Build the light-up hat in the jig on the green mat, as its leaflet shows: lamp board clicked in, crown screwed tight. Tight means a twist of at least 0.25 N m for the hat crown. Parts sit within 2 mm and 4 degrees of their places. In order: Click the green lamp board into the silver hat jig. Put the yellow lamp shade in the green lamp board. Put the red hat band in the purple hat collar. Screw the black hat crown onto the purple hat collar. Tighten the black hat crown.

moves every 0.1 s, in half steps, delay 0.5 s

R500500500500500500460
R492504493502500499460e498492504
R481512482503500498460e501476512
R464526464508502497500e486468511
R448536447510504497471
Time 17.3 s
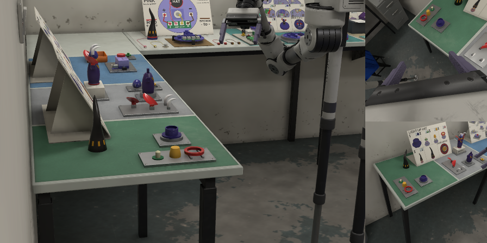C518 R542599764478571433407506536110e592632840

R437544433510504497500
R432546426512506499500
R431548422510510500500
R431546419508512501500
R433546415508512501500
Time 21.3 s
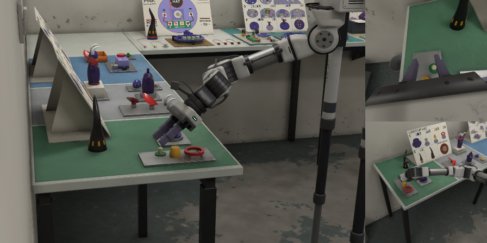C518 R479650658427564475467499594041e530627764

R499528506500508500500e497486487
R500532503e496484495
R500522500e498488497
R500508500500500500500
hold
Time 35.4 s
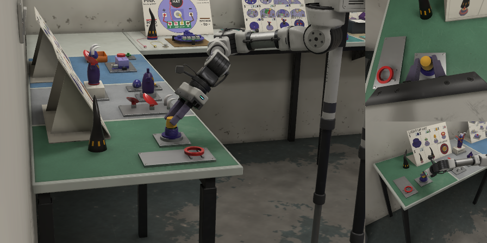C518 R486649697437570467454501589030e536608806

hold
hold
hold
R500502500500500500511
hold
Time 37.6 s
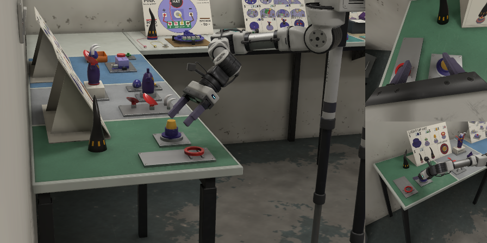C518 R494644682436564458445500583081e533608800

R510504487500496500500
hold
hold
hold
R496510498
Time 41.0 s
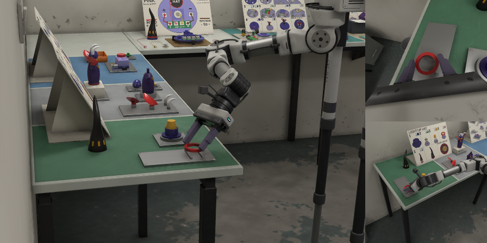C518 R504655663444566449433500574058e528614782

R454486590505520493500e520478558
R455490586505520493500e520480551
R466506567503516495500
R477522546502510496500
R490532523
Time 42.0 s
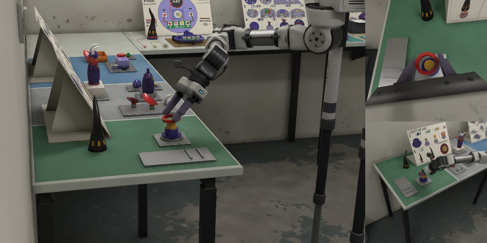C518 R486646696440573468454501589058e535604804

R501502502
R501506502502502499500
R501510502
R502512499
R500510500
R500506500
R500504500
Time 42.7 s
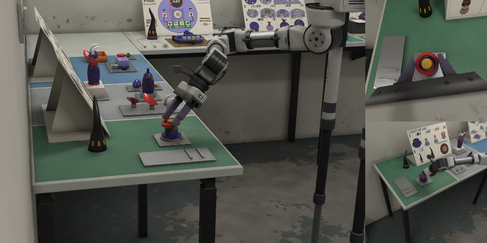C518 R486649697440573469454501589058e535606805

hold
R503504500
R503504500498500501500
R501504502497500505500
R500504500496500508500
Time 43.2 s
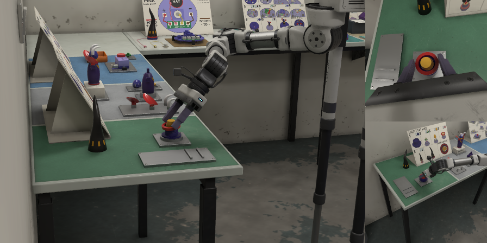C518 R486652697440574470455500589058e535607804

R500504500496502511500
R500506500494508512500
R501506502495512509500
R501508502498514504500
R500508500501514502500
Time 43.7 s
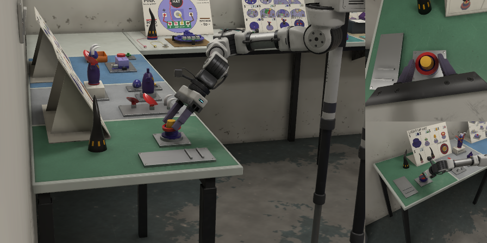C518 R486652697438572468455501589058e536609805

R500508500501516502500
R500508500500512500500
R500510500500506500500
R498510501
R500510500
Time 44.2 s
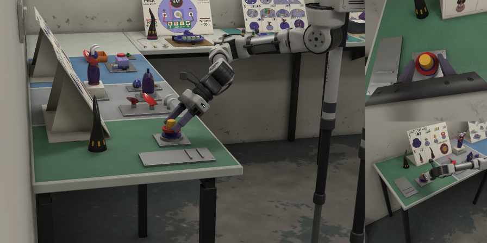C518 R486654697431566471462501592058e537613805

R500508500
hold
hold
R500502500500500500510
hold
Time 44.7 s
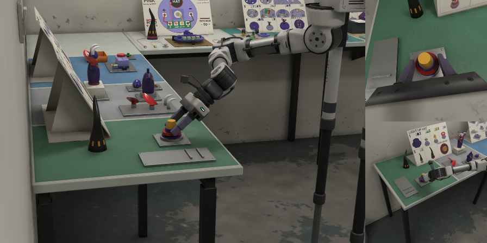C518 R486656697429566477469500595058e536616801

hold
hold
hold
hold
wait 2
R500490500500500500505
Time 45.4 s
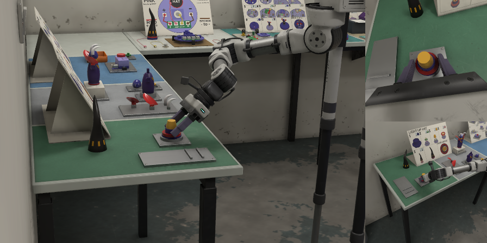C518 R486657697428566477469500595058e536616801

R498472501e496480501
R500450500e493470501
R500432500e491462502
R497430500506496498475e489454499
R489440499515488496500e486440496
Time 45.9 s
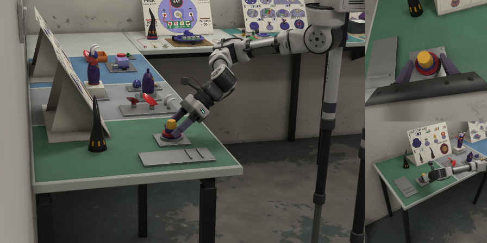C518 R486657697429566477469500595073e536616801

R483456495527474492500e487434493
R481468495539464488500e485424484
R476474496544456488500
R475476494546452487500
R473476495543450487500
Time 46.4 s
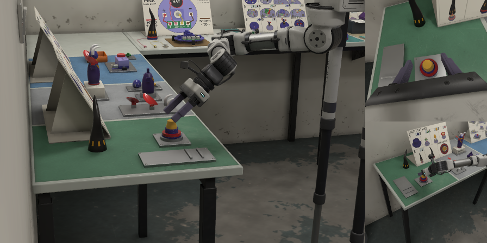C518 R486643697430567477467498594073e534609801

R475478497542450485500
R475478497539448485500
R475476494538446483500
R476476496534444481500
R476478496529442482500
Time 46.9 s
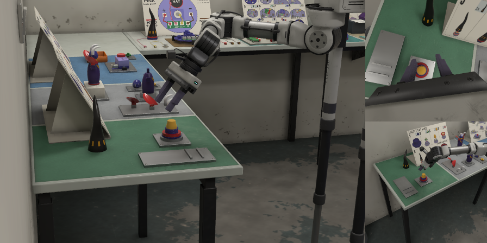C518 R480635696444581481436472572048e531590797

R475478497526440482500
R475476497525440480500
R476474496524440479500
R476476496518440478500
R476476496516440478500
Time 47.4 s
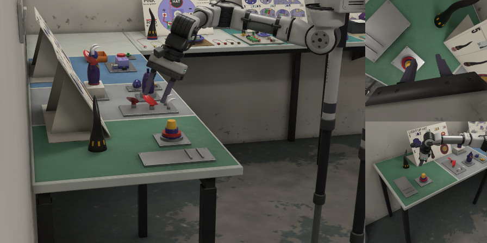C518 R473629695467594489407469517048e528578785

R478478497514442479500
R482480496509452483500
R486488498506466488500
R492492499505480493500
hold
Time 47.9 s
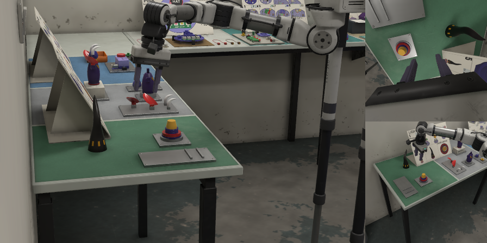C518 R467623694487599494407486467048e526576773

hold
R500500503500500500500
hold
R500500500
B504501500
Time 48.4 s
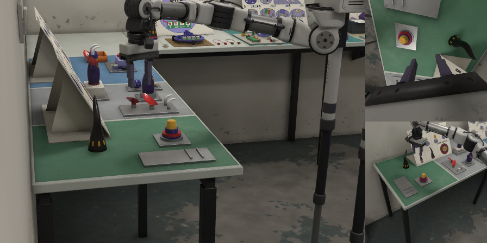C518 R463620693501600499421500438048e525576759

B515504500
B531508500
B545512500
B553514501
B555514501
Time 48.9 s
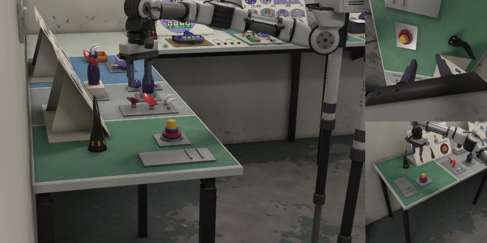C518 R463620694501600500422500438048e525576758

B549512500
B538510500
B522506500
hold
hold
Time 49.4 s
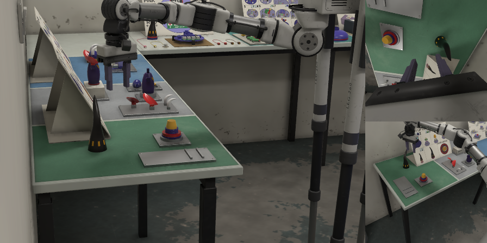C518 R445620684500600500422500438048e510576751

hold
hold
hold
hold
hold
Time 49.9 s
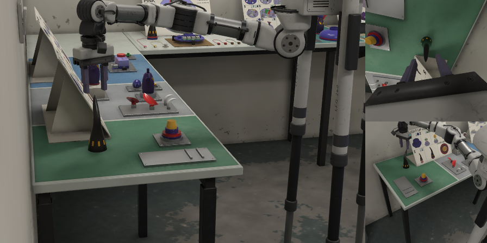C518 R433620678501600500422500438048e494576743

R500504500500504500500
R499510498500510500500
R499516498500520500500
R498520497501526502500
R498524497500530503500
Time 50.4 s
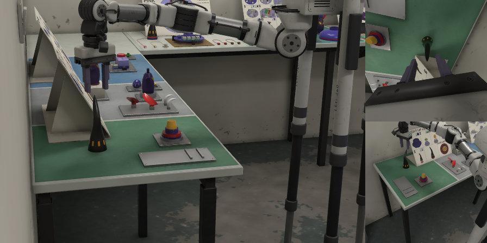C518 R433620678500600500422500438048e495576743

R498530497498532501500
R497548500500524500500
R499566498500514500500
R500574500
R500566500
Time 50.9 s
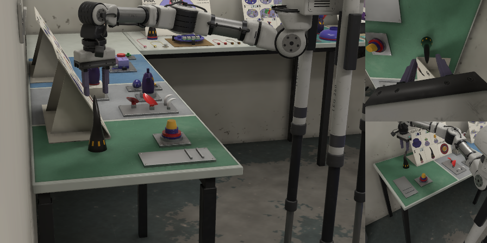C518 R433623678500600500413500450048e494577743

R500550500
R502534499
R500518500
hold
hold
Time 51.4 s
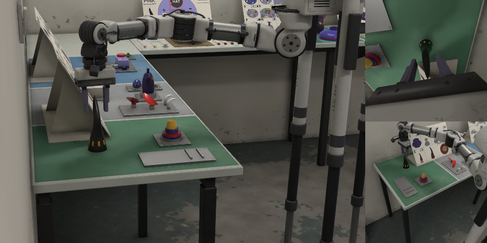C518 R432638678500600499407499464048e493583745

R500500500500500500460
R500500500500500500460
R500500500500500500460
hold
R500500500500500500462
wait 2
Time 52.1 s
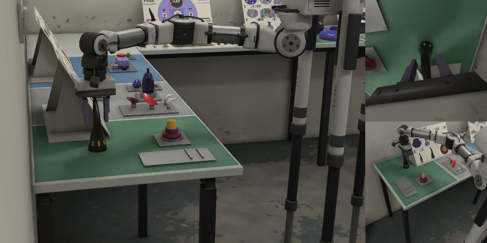C518 R432644677500600499407499464048e493587745

hold
R500484500
R504466502500498500500
R521450507500488500500
R544448514500474500500
R570456524500458500500
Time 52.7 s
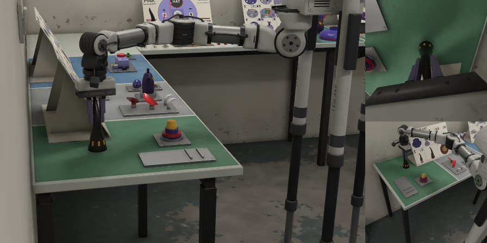C518 R432644677500600499407499464023e493587745

R589468532500446500500
R597476536500440497500
R600476536500438497500
R601476535500438497500
R600478536500438497500
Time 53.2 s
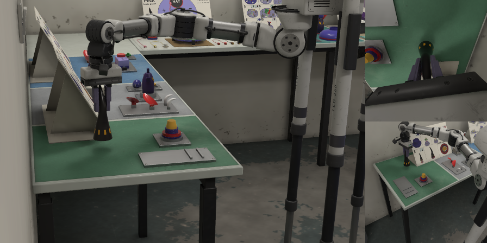C518 R441633680499600499414498448023e494581754

R600478536500438497500
R598476537502438499500
R591480535502442499500
R579486529500448497500
R552502518500466497500
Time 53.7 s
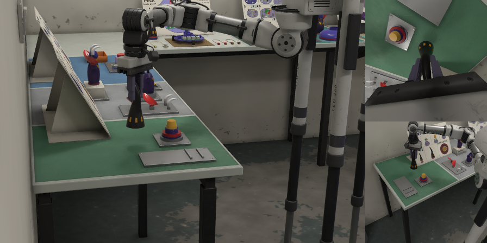C518 R463627688499600499448498414023e497578771

R526516510
R508516504502496499500
hold
R502500499
hold
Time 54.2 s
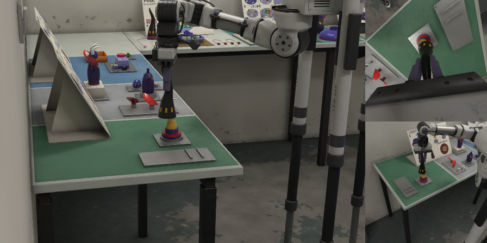C518 R486623697499600499496499400023e503577785

hold
R498502501498500501500
R500504503
R500506503
R500510503
R498512501
R500512500
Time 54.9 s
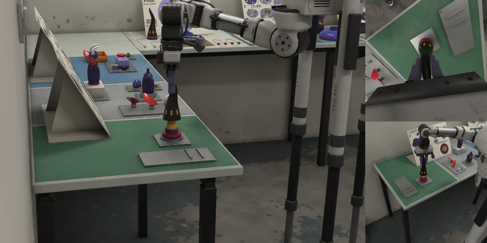C518 R488625697500600500499500400023e503579787

R500512500
R500512500
R500512500
R500512500
R500512500
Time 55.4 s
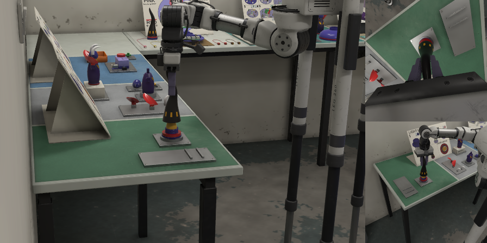C518 R488627698499600499499499400023e504580787

R500512500e498514501
R500510500
R500510500
R501508502
R501508502
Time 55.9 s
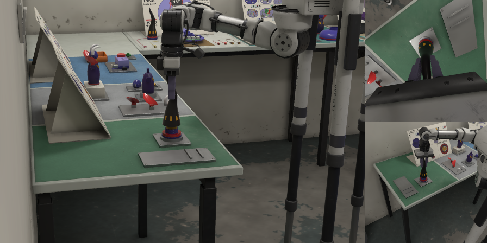C518 R488630698499600499499499400023e504581787

R500508500
R499510498
R499508498
R500508500
hold
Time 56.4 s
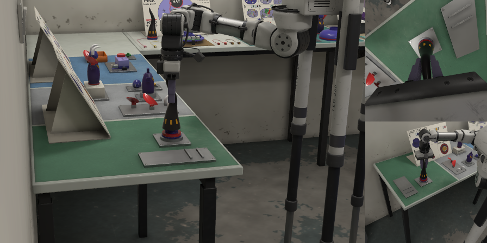C518 R488633698499600499499499400023e503583788

hold
R500504500500528500500
R500504500500556500500
R500504500498582501500
R500504500498598501500
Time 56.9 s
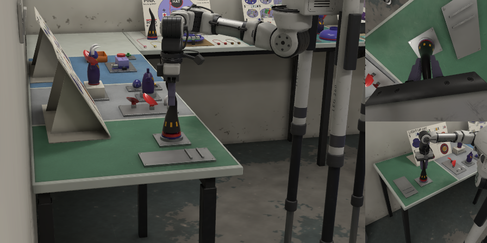C518 R488635698499600499499499400023e503584788

R498504501500606500500
R498504501501608502500
R501504502501608502500
R501504502501608502500
R501504502500608500500
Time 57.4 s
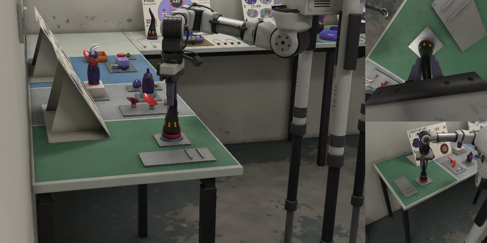C518 R488635698499600499466499406023e503583788

R501504502500608500500e502486496
R501504502501608502500
R501504502501608502500
R500504500503608500500
R500504500502608499500
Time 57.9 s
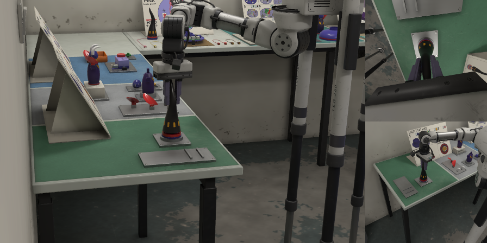C518 R488635698499600500404499472023e504577787

R501504502503608500500
R501504502501606502500
R501504502501606502500
R501504502502608499500
R500504500502608499500e505476493
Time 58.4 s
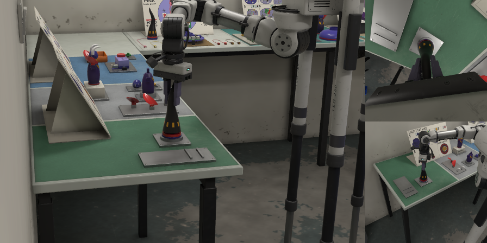C518 R488635698500600501427499569023e505571786

R501504502502608499500e497508500
R501504502503608500500e496512501
R501504502502606499500
R500504500502592499500
R502504499502574499525
